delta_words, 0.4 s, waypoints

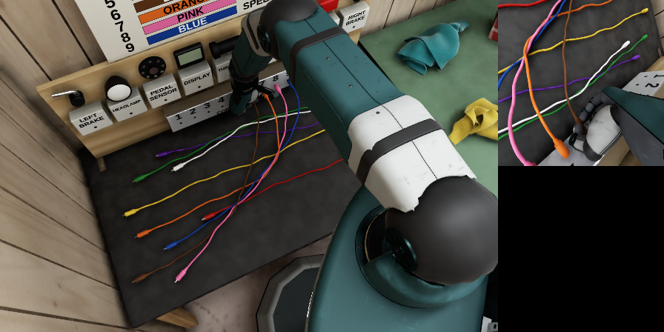R -27 930 672, 40 74 54, -69 63 -35, 2, tips 19 34 106, 19 55 108, 7 46 62. Base. Camera 990, -4 90 44, 100 4 0

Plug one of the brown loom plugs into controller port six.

R left 4 up 2 away 12 tipaway 0 close 1t500517490i504481486m500500500 B500500500
